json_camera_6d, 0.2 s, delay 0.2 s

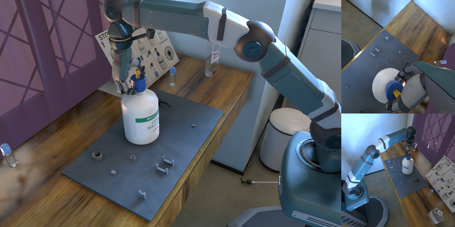R -106 -101 896, 37 33 87, -49 86 -12, 53, tips 13 11 124, 23 79 125, 6 79 126. Base. Camera 721, 0 -78 -63
{"arm": {"position": [-0.106, -0.101, 0.896], "rotation": [0.790, 0.385, -0.477, -0.491, 0.863, -0.117], "gripper": 0.053, "thumb": [0.013, 0.011, 0.124], "index": [0.023, 0.079, 0.125], "middle": [0.006, 0.079, 0.126]}, "base": [0.000, 0.000, 0.000]}

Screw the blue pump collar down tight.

{"arm": {"position": [-0.106, -0.102, 0.899], "rotation": [-0.017, 0.624, -0.781, -0.800, 0.460, 0.385], "gripper": 0.037, "thumb": [0.018, 0.024, 0.124], "index": [0.023, 0.076, 0.125], "middle": [0.006, 0.073, 0.124]}, "base": [0.000, 0.000, 0.000]}
